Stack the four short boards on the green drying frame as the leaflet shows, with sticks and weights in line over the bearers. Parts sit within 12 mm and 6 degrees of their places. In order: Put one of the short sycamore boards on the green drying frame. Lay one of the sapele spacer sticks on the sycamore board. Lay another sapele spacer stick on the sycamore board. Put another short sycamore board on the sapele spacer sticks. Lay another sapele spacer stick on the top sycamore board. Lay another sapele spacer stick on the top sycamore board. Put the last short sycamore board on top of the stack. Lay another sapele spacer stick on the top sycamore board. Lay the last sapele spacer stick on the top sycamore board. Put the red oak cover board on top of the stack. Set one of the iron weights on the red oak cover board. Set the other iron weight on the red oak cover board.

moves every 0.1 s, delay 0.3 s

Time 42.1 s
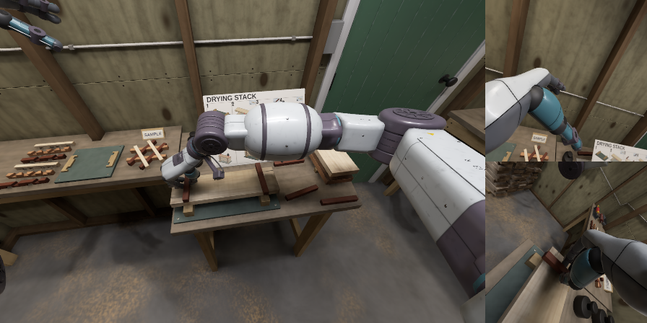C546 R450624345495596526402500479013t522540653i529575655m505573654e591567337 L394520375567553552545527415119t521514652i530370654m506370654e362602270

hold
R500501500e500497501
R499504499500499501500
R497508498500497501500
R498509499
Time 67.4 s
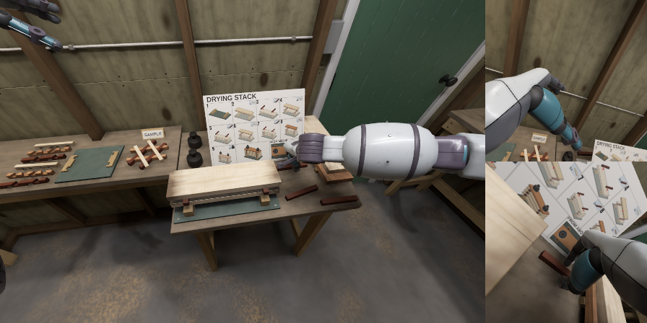C546 R552644385524597510482494598019t522530653i523585654m509554592e644556304 L394520375567552552545527415119t521514652i530370654m506370654e362602270

R499497506i499502500e497496504
R498497507
R499499506
R500500503
hold
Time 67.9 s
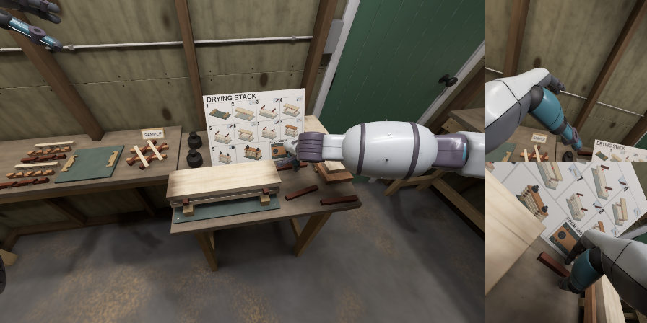C546 R552643387524597510482494598020t522530654i522586654m509554593e643555305 L394520375567553552545527415119t521514652i530370654m506370654e362602270

hold
R500500500
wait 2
R499504500500501500500
R499506499t500503499i500499500
R499507498t500507499i501496500
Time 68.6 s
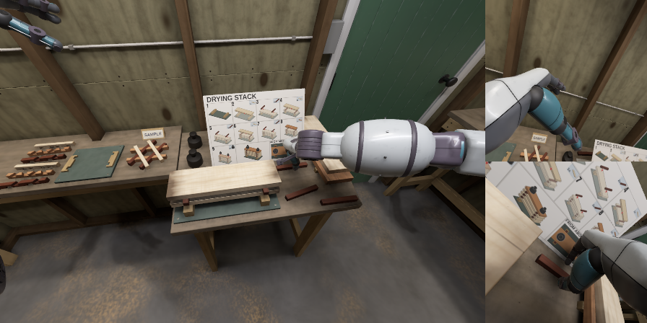C546 R552643387524597510482494598020t522530654i522586654m509554593e642555305 L394520375567553552545527415119t521514652i530370654m506370654e362602270

R499505498t500506500
R499503499i500496500
Rt500503500i500496500
Rt499504500i500496500
Rt499504500i500496500
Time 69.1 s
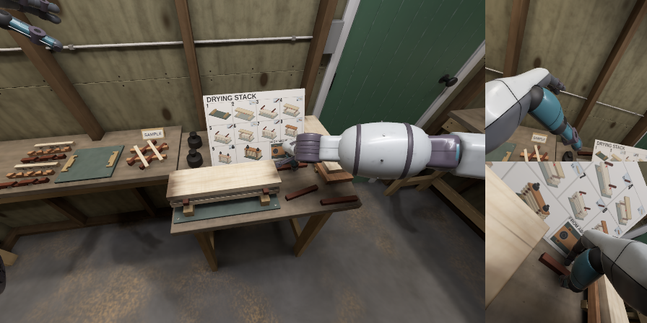C546 R551646387524597510483494598012t522536653i523583655m509554593e642557306 L394520375567553552545527415119t521514652i530370654m506370654e362602270

Rt500504500i501496500
Rt500504500i500496500
Rt500505500i500496500
Rt500502499i500498499
Rt501507498i501494498m500500497
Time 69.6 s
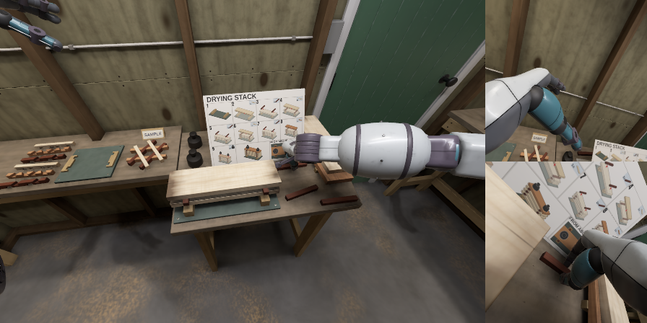C546 R551646387524597510483494598005t521541653i524577655m509554593e642557306 L394520375567553552545527415119t521514652i530370654m506370654e362602270

Rt501511496i502489496m500499496
Rt501512496i502489497
Ri502489497m500500496
Rm500500496
Ri501488497m500500496
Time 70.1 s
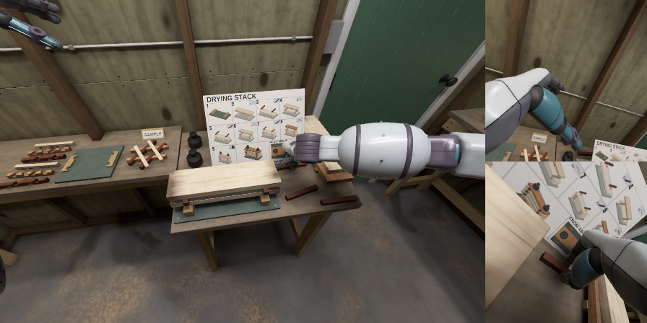C546 R551646387524597510483494598002t521542653i524576654m509553589e642557306 L394520375567553552545527415119t521514652i530370654m506370654e362602270

R500498500m500500496
R500489500500499500500
R500477499500497500500m500500496
R501469496500492500500e511482490
R502467494500486500500t502512497m500501497e516479484
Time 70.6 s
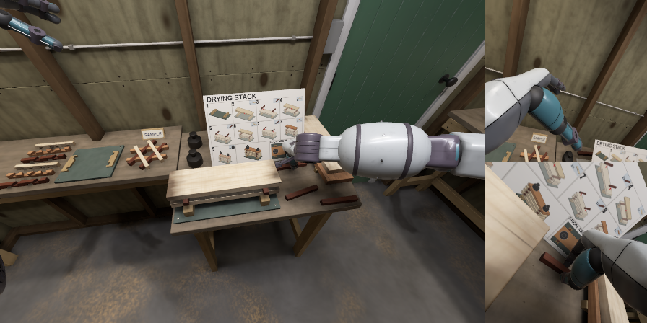C546 R551644387524597510483494598002t521542653i524575655m509554583e642556305 L394520375567553552545527415119t521514652i530370654m506370654e362602270

R501469492500482500500
R501473490499481500500
R500476489499481500500m500501499
R498477488500481501500
R496478486500481501500
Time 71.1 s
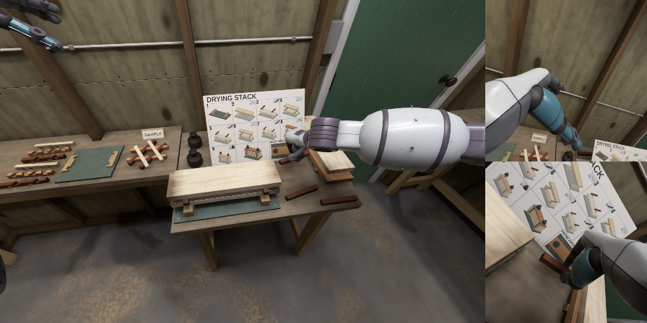C546 R552628384521596516459494591003t521542653i524575655m509555580e650547297 L394521375567552552545527415119t521514652i530370654m506370654e362602270

R494480485499480500500e511486484
R490482485499480500500
R487484485499481501500
R485487484499481501500
R483489485499480500500
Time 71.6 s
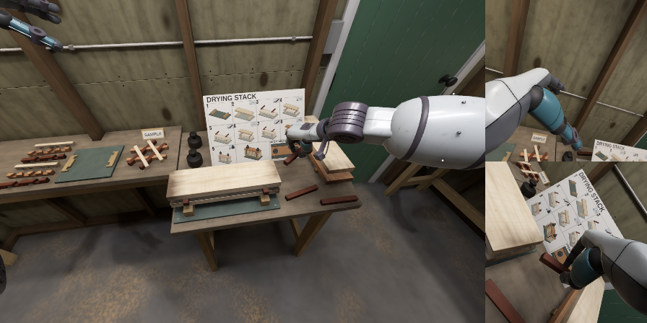C546 R549617377515596523429494571003t521542653i524575655m509556579e656541288 L394520375567552552545527415119t521514652i530370654m506370654e362602270

R481491485499480500500
R480494486499480500500
R478496487499480500500e496493508
R477497488499480501500e493493511
R477499488499481501500e493495512
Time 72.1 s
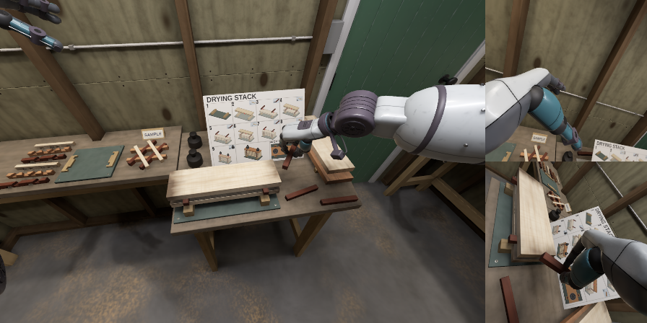C546 R539611369506596526409495541003t521542653i524575655m509556579e656538288 L394521375567552552545527415119t521514652i530370654m506370654e362602270

R477500488499481500500
R477502489499481500500
R477501490500481500500
R476505489500484500500
R476506490499488500500
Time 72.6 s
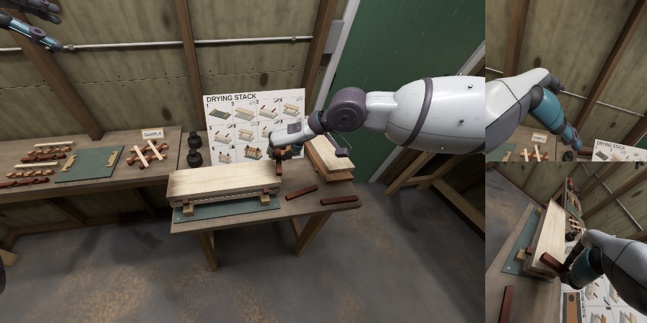C546 R527610362496596527400494507003t521542653i524575655m509556579e652536294 L394520375567552552545527415119t521514652i530370654m506370654e362601270

R482508493499493500500
R490507496e493500508
R496504498500499501500
hold
hold
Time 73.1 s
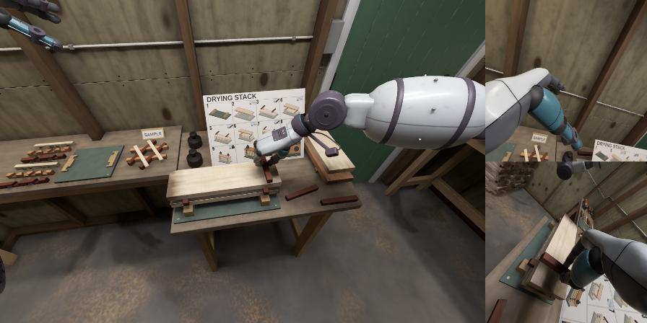C546 R517614357492596525401495489003t521542653i524575655m509556579e647538302 L394521375567553552545526415119t521514652i530370654m506370654e362602270

hold
hold
R499507499499500499500
R498512498498499499500
R499513498498499500500
R500509499
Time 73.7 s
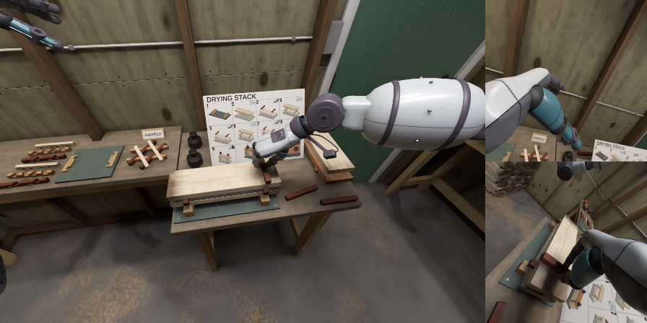C546 R517614357491596525401494488003t521542653i524575655m509556579e646538302 L394521375567553552545527415119t521514652i530370654m506370654e362602270

hold
hold
R500502500
hold
Rt502509498i501491497
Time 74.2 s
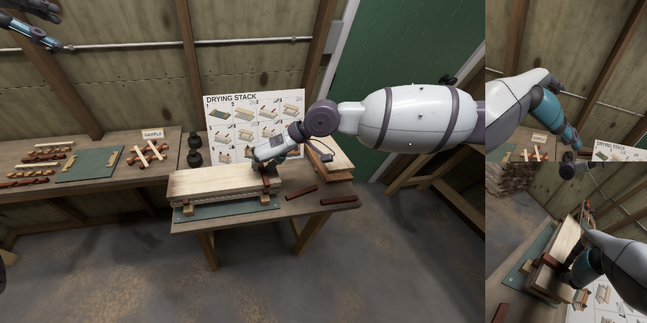C546 R516619357491597523401494487003t521542653i524575655m509556579e645540303 L394521375567553552545527415119t521514652i530370654m506370654e362602270

R500501500t501503499i501497499
Rt500499500i500501500
hold
Ri500501500
R500500500t500499500
Rt500497500i499503500
Rt500494500i499505500m500499503
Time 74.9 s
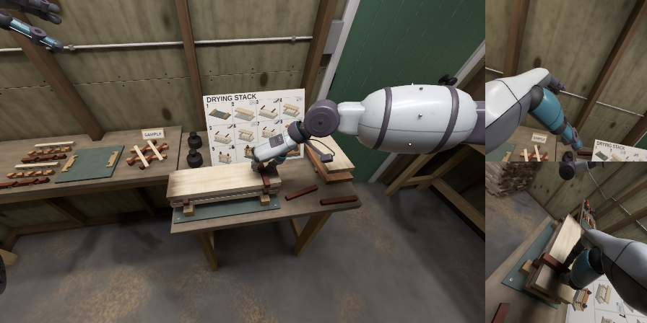C546 R516619357491597523401494487006t521541653i524577655m509556579e645540303 L394521375567552552545527415119t521514652i530370654m506370654e362602270

Rt501493500m500500505
R500499500t501496500i500499500m500499504
R500491500t501494500i500502500m500499509
R499481501t500497500i500501500e501490499
R489472506501503500500i500503500m500500506
R476469512502506500500m500500503
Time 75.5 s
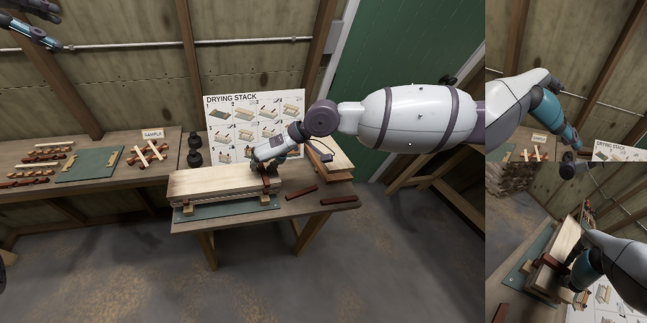C546 R516618357491597523401494487013t521534653i523581655m509554584e645540303 L394521375567553552545527415119t521514652i530370654m506370654e362602270

R464476518503511499500t500501500m500501502
R456486522505516499500m500501502e469494532
R452494523507520499500e463516535
R450499524509522498500e457526538
R450501525510524498500
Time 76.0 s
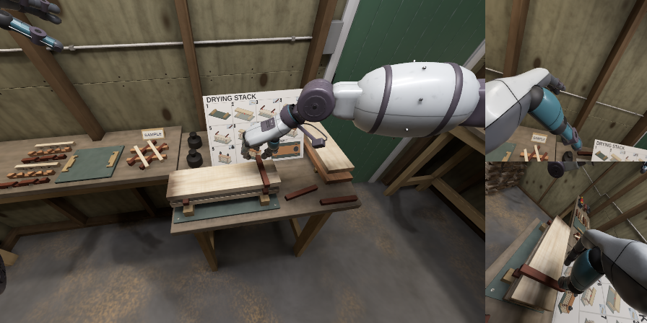C546 R505605363495596527400495499017t521532653i523584655m509554592e636533313 L394521375567553552545527415119t521514652i530370654m506370654e362602270

R449503525510524498500
R448504526510523497500
R449507527509523496500e425511536
R451510529509524495500e420509531
R453512532508524494500e416509525
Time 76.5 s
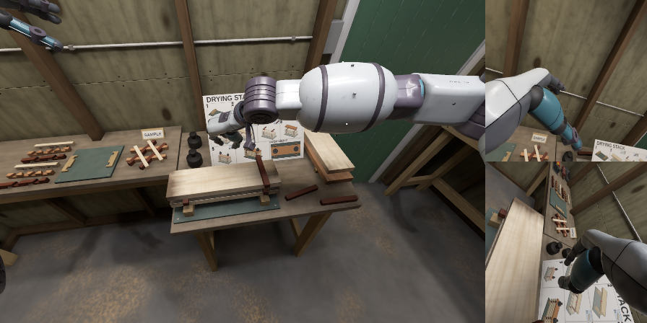C546 R480605376512592538408497538017t521532653i523584655m509555593e607543333 L394520375567553552545527415119t521514652i530370654m506370654e362602270

R457515535508523494500e416509519
R461519538507523493500e417511512
R469520542506523492500e421512506
R477520546506523492500e424512500
R489525548505523492500e432515495
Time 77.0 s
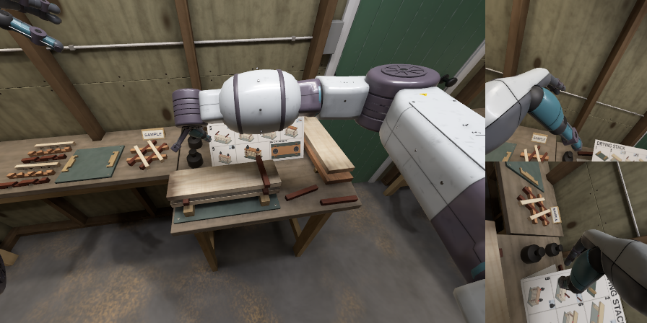C546 R457611393538585538432498573017t521532653i523584655m509555593e564548345 L394521375567553552545526415119t521514652i530370654m506370654e362602270

R499524550505522492500e437516491
R510522550504519493500e450520489
R519523547503514495500e465531489
R527523544502509497500e483534490
R532523541502503498500e496525494
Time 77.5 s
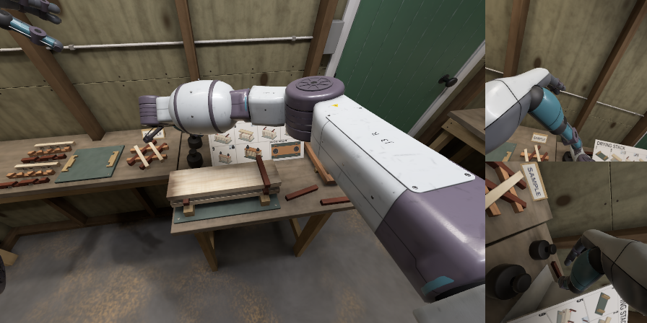C546 R450622418562575522468499595017t521532653i523584655m509555593e529556342 L394521375567553552545527415119t521514652i530370654m506370654e362602270

R532520535502500499500e504514498
R528517528e507509500
R520515519e506507500
R513513511e504506501
R506508505
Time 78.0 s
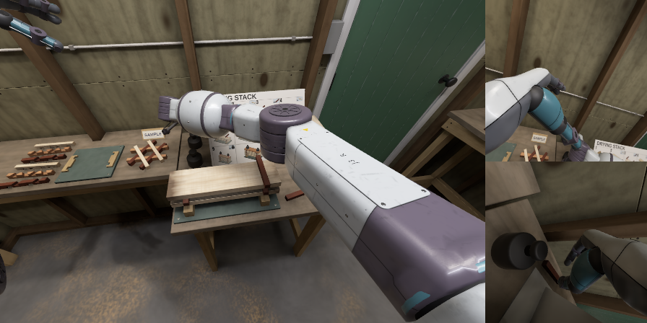C546 R463633438568572515480499598017t521532653i523584655m509555593e524567339 L394521375567553552545527415119t521514652i530370654m506370654e362602270

R503504502
hold
hold
hold
R499507499
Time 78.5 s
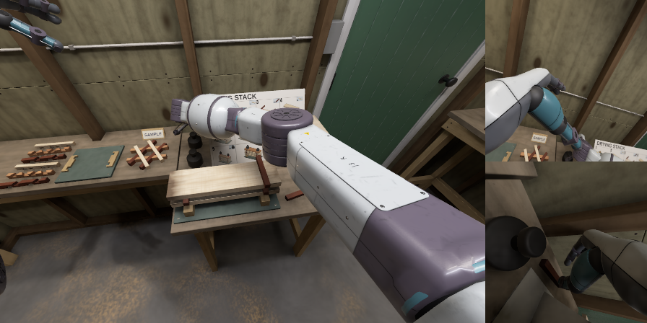C546 R468637443567572516479498598017t521532653i523584655m509555593e525568339 L394521375567552552545527415119t521514652i530370654m506370654e362602270

R498514498500499500500
R498519498
R499518499500499500500
R499516499
R500511499
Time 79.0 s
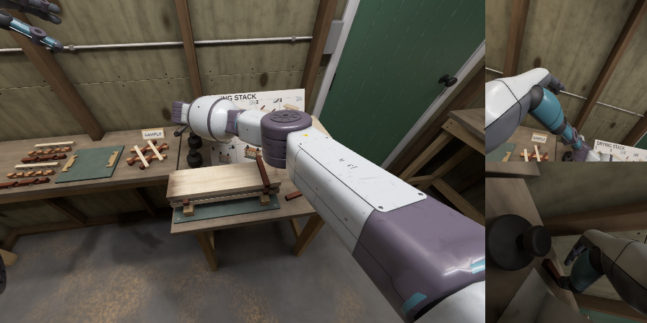C546 R468641442567572517478498597017t521532653i523584655m509555593e524571338 L394521375567553552545527415119t521514652i530370654m506370654e362602270

R500505500
hold
hold
Rt500501500i500498500
Rt500504500i500495500
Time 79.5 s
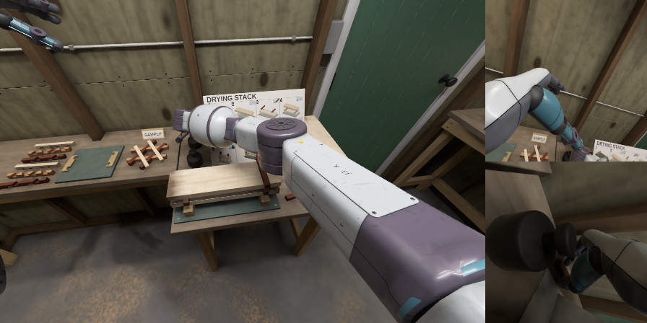C546 R467647442567572517477498597017t521532653i523584655m509555593e522574337 L394521375567553552545527415119t521514652i530370654m506370654e362602270

Ri500495500
Rt500504500i501494500
Rt500503500i501494500
Rt500503500i501494500
Rt499503500i500494500
Rt500501500i500499500
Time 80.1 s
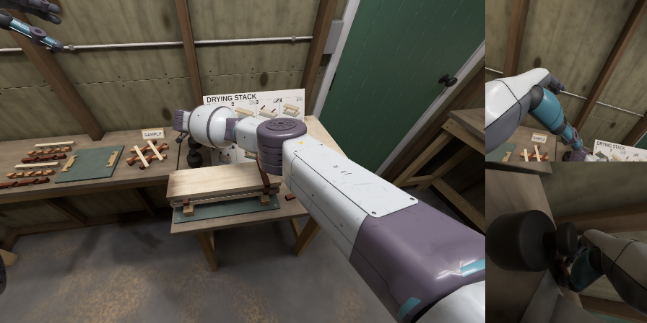C546 R467647442567572517477498597009t522537653i524578655m509555593e523574337 L394521375567553552545527415119t521514652i530370654m506370654e362602270

Rt500505499i501494498m500500499
Rt501512496i502487495m500499496
Rt502518494i503482493
Rt502517495m500500496
Rt502517495m500500496
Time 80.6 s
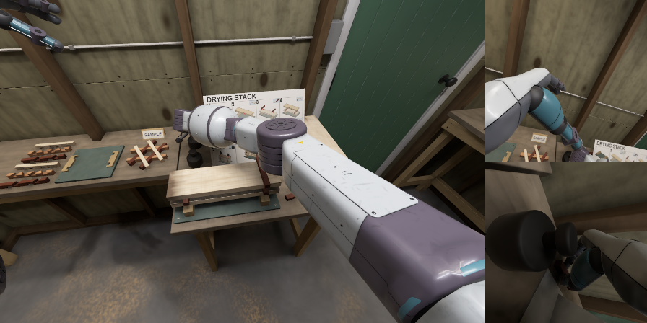C546 R467647442567572517477498597005t521538653i524573655m509555592e523574337 L394521375567553552545527415119t521514652i530370654m506370654e362602270

Rm500500496
Rm500500496
hold
R500496500m500500496
R500491500
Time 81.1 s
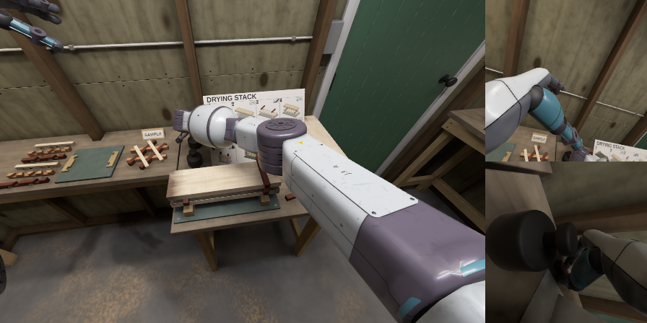C546 R467647442567572517477498597003t521539653i524572654m509554585e523574337 L394521375567553552545527415119t521514652i530370654m506370654e362602270

R499484500m500500496
R498480500
R496478499m500501498
R495482499
R496489499
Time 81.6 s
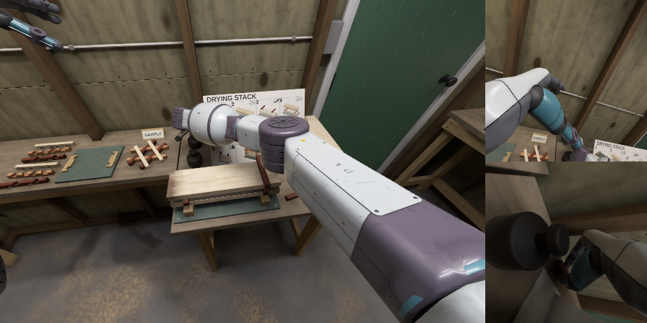C546 R467642442567572517477498597004t521539653i524572654m509554580e525571338 L394521375567552552545527415119t521514652i530370654m506370654e362602270

hold
R499500500
hold
hold
hold
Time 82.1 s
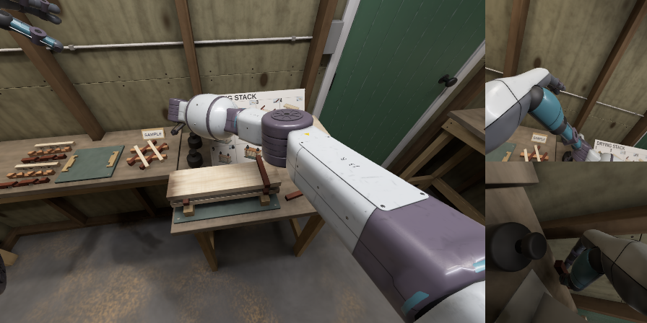C546 R465636442567572517477498597004t521539653i524572654m509555579e525569339 L394521375567552552545527415119t521514652i530370654m506370654e362602270

R495490497500499500500e501491503
R489480493500498500500
R479473485500494500500
R471475476500489500500
R469476469500485500500t503518495m500501500
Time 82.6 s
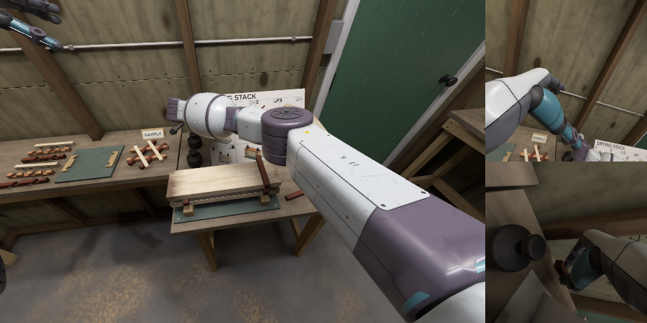C546 R463632440567572518476498597004t521539653i524572654m509555579e525566340 L394521375567552552545527415119t521514652i530370654m506370654e362602270

R472480464499482499500e525488507
R477483461499481499500e529488507
R481485458500481500500e530490506
R485488455499481500500e531492504
R488488454499481500500e530492503
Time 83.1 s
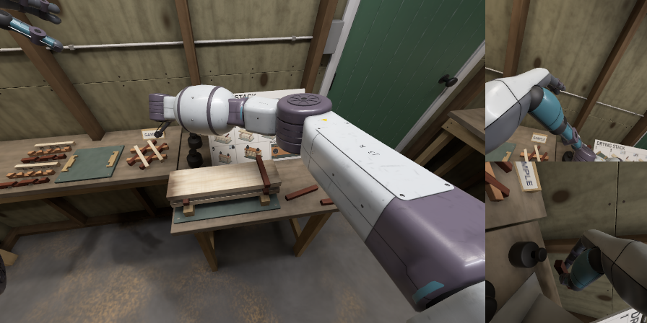C546 R448619424560571537449498586004t521540653i524572654m509556579e536559343 L394520375567552552545527415119t521514652i530370654m506370654e362602270

R492490453499481500500e531493503
R495492452499481499500e531494502
R498494452499481499500e531495501
R500493452499481500500e531494500
R503496451499481500500e532495499
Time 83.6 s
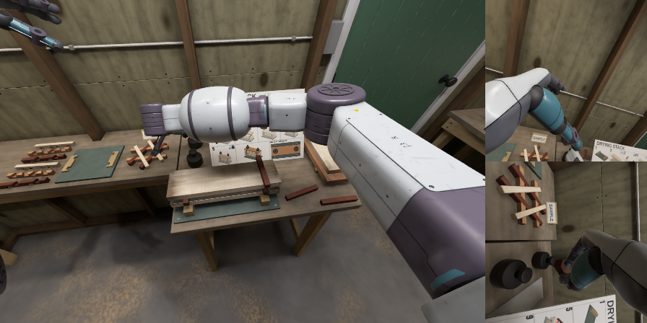C546 R442613400543571556422498563004t521540653i524572654m509556579e553556345 L394521375567552552545527415119t521514652i530370654m506370654e362602270

R505495451499481500500e531494498
R507497451499481500500e531495497
R508498452499481499500e531496496
R510500452499481499500e531496495
R511500453500481500500e531495494
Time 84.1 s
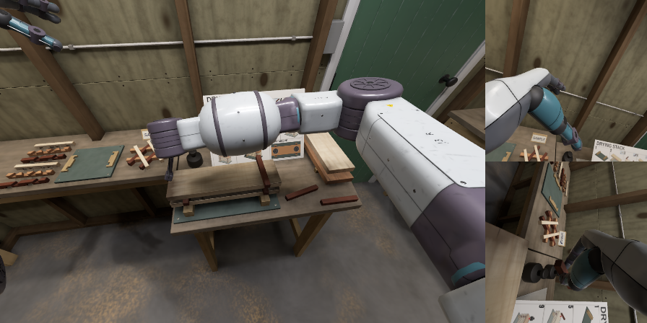C546 R442610374521571567405497532004t521540653i524572654m509556579e569553344 L394520375567552552545527415119t521514652i530370654m506370654e362602270

R513503451499481500500e531497493
R513504451499482500500e528499493
R512506456499487500500e520503494
R510508464499492500500e512507496
R507510477e506509497
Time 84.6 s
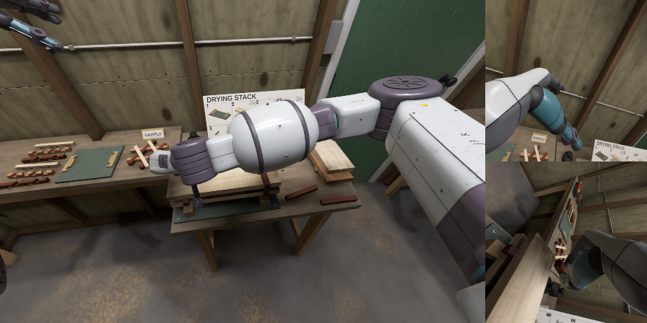C546 R448610349497570571400498498004t521540653i524572654m509556579e585552341 L394521375567552552545527415119t521514652i530370654m506370654e362602270

R503510488e501507499
R501505495e499503500
R500502498
hold
hold
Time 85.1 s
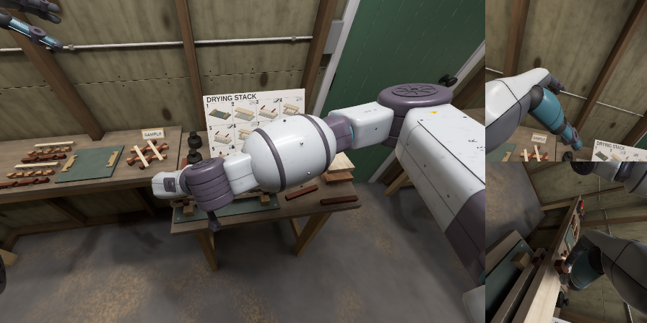C546 R451614337492571570400498491004t521540653i524572654m509556579e588555340 L394520375567552552545527415119t521514652i530370654m506370654e362602270

R499505498500499500500
R498510496500498500500
R498512497
R499510499
R500508499
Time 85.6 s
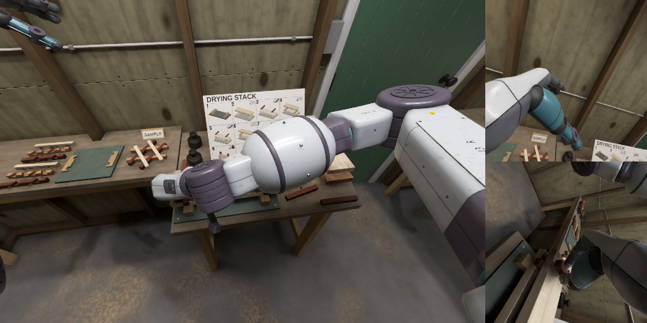C546 R450616336491571570401498489004t521540653i524572654m509556579e588556340 L394520375567553552545527415119t521514652i530370654m506370654e362602270

R500505500
hold
R500504500500500500500t505517495i503484495
hold
hold
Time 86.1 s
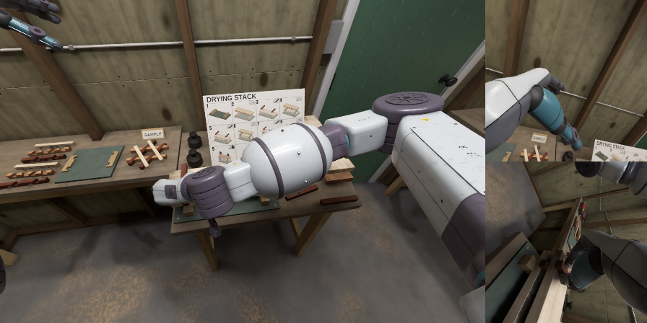C546 R450619336490571570401497489004t521540653i524572654m509556579e587559340 L394520375567553552545527415119t521514652i530370654m506370654e362602270

R500503501t504513496i502488496
Rt501504499i500496499
Rt500499500i499500500
R500502501i500501500
Ri500501500
Rt501500500i500501500
Rt500498500i500503500
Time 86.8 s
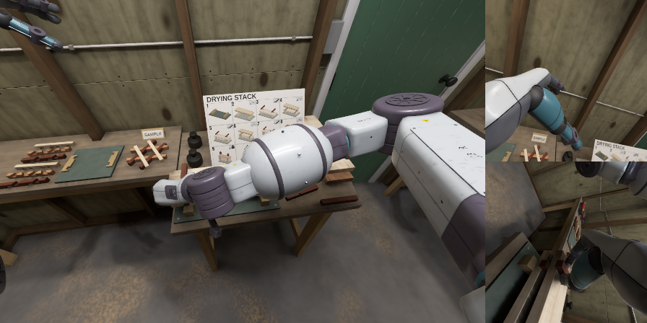C546 R450619336490571570401497489007t520538653i524573655m509556579e588559339 L394520375567552552545527415119t521514652i530370654m506370654e362602270

Rt500495500i499508500m500498503
R500501500t501495500i499509499m500499504
Rt501500500i499507500m500499509
R500492500t501498500i499507500
R501481501t500498500i499507500e501483502
R511473508499503500500t500494500m500500503e511475500
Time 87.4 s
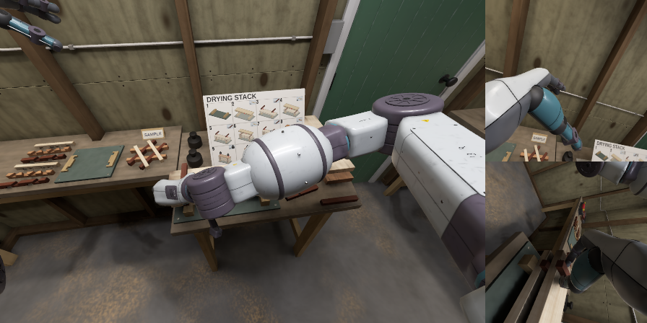C546 R450619336490571570401497489015t521533653i523582654m509555584e588559339 L394520375567553552545527415119t521514652i530370654m506370654e362602270

R525472517498506500500t500491500i499505500m499500503e524475494
R535476525496512500500t500489500i499506500e530479491
R540482527493518500500t500488500i499509500m500500503e527484491
R539488525491523501500t500489500i499510500e521491492
R536492523491525501500t500489500i500511500e515496494
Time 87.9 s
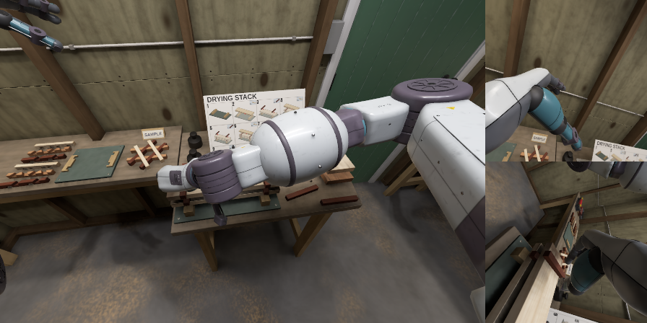C546 R459608343497573569400497498028t521525653i522591654m508554591e596549338 L394521375567552552545527415119t521514652i530370654m506370654e362602270

R534493522492526502500t500489500i500511500e512497495
R535495520492526502500t500489500i500511500e512499494
R536495520492526503500t500489500i500511500e513500493
R536496521492526504500t500489500i500510500e514501493
R536499520493526505500t500489500i500510500e515503492
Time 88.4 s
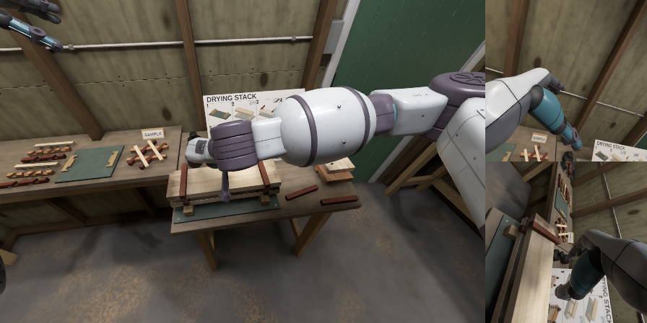C546 R478604353519582554407497537052t521509653i521607654m509554593e605546334 L394521375567552552545527415119t521514652i530370654m506370654e362602270

R536498520494526506500t500489500i500510500e516503491
R537499520494526506500t501490499i501510499e517502490
R538501519494526506500e517505489
R538499520496526507500t500497499i500503499e518504488
R538500519497525508500e519504487
